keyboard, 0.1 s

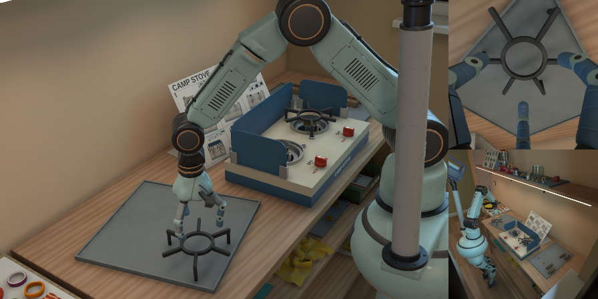R -100 780 1017, 1 100 1, -100 1 2, 98, tips 0 -57 146, 50 29 147, -49 28 147. Base. Camera 1714, -2 49 87, 100 4 0

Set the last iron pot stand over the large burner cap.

-
